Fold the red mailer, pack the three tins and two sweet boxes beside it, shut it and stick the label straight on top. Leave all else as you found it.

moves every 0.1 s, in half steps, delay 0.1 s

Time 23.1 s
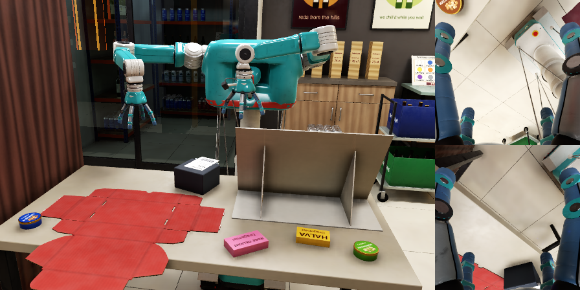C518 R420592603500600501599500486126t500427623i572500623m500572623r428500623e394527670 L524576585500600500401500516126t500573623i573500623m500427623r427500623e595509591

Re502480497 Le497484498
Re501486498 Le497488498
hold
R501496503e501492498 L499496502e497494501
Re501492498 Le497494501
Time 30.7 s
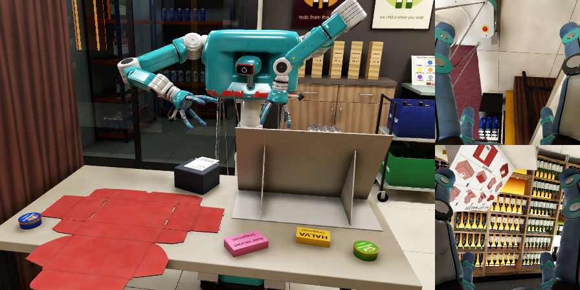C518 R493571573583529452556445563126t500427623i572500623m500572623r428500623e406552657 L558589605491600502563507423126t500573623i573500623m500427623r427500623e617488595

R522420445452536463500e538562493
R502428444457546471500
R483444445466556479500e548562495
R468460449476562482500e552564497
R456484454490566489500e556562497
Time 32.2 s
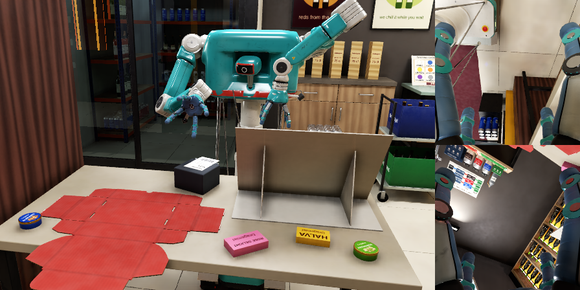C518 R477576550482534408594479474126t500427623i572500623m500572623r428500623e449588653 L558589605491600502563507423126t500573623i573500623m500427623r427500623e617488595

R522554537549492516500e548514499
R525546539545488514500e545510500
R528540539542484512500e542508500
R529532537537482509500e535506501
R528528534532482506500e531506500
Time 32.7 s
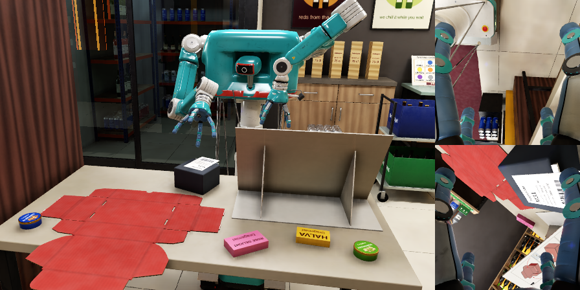C518 R483590560484567427598504482126t500427623i572500623m500572623r428500623e460591654 L558589605491600502563507423126t500573623i573500623m500427623r427500623e617488595

R523522531528484504500e528504501
R521516527522486502500e522502502
R517510522518486502500e518502502
R511506516512490503500e512502500
R508504510506494501500
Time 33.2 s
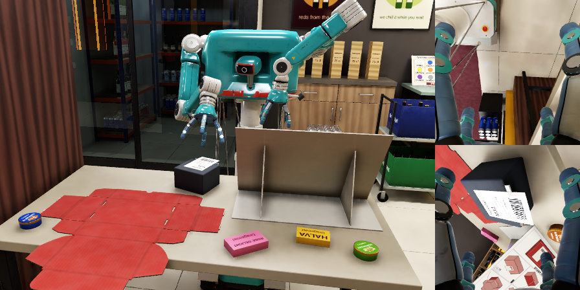C518 R489596567490580441599509497126t500427623i572500623m500572623r428500623e465591654 L558589605491600502563507423126t500573623i573500623m500427623r427500623e617488595

hold
hold
hold
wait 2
R501494503
hold
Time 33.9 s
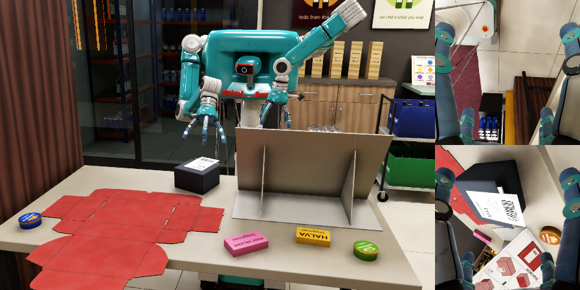C518 R490597568491582443599510499126t500427623i572500623m500572623r428500623e466591654 L558589605491600502563507423126t500573623i573500623m500427623r427500623e617488595

hold
R499496502
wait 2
B500500495
B500500483
B500500468
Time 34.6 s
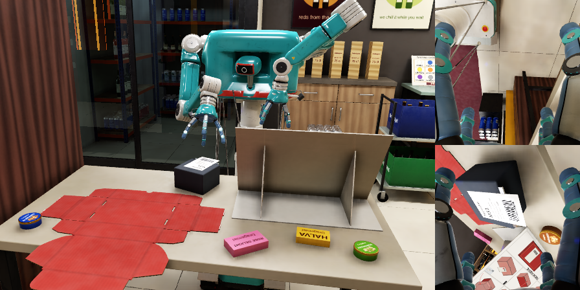C518 R488596569490582443599510498126t500427623i572500623m500572623r428500623e465591655 L557589604491600502562507422126t500573623i573500623m500427623r427500623e616488594

R498498503 B500499455
L499498502 B500498445
B500496436
R499498502 L497498501 B500495430
R501496503500502500500 B500492428
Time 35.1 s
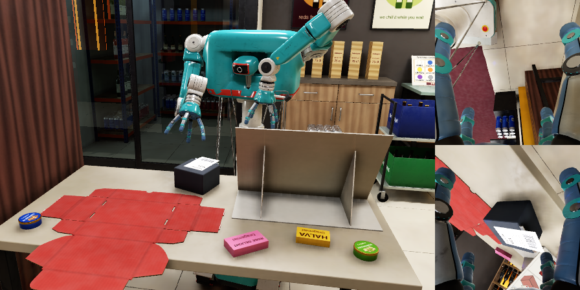C518 R468597581480582446597510479126t500427623i572500623m500572623r428500623e463591667 L543589602492600503546507411126t500573623i573500623m500427623r427500623e601488583

R499498502 B500490430
R500498500 B500488432
B501485436
B502483444
B502481456
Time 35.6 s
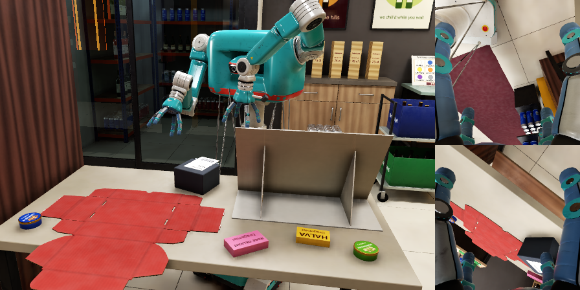C518 R444596604466582454588510453126t500427623i572500623m500572623r428500623e463592690 L522589604493600505520507402126t500573623i573500623m500427623r427500623e570488568

R501498498 B503480469
B503478480
B505477496
R503496499500498500500 L503498499 B511477501
B522477509
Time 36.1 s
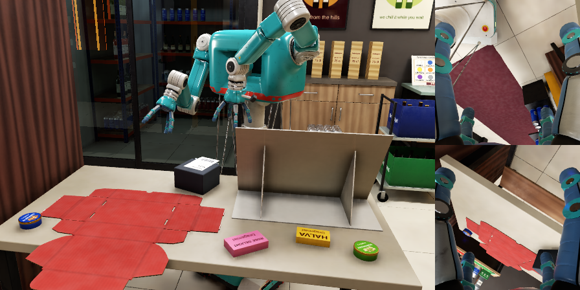C518 R437596612462582457583510445126t500427623i572500623m500572623r428500623e463591696 L514589605493600506511506401126t500573623i573500623m500427623r427500623e558488564

B533477518
B542478521
R498500496 B551479522
B558480522
L500498500 B563481522
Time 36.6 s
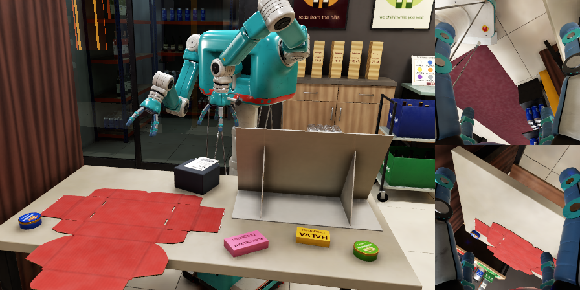C518 R422596597461582457583510445126t500427623i572500623m500572623r428500623e452591683 L500589589494600506510506401126t500573623i573500623m500427623r427500623e546488551

B566482522
R502498501 B567483523
B565484523
B561485523
B556486523
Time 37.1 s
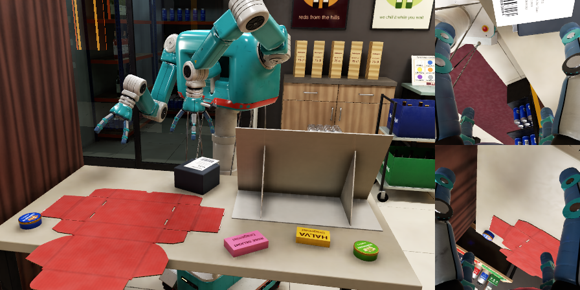C518 R397597569462582457583510445126t500427623i572500623m500572623r428500623e425591653 L475589562494600506510507401126t500573623i573500623m500427623r427500623e519488521

B548487523
B539487523
B528488524
B516488524
B508488527
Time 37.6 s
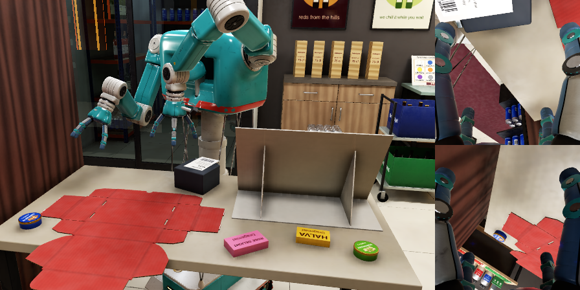C518 R387597555463582457584510446126t500427623i572500623m500572623r428500623e413591640 L464589549494600506512507401126t500573623i573500623m500427623r427500623e509488509

R505494503 B504489524
B502490528
L500498500 B502491535
R501498498 B502492543
B502493552
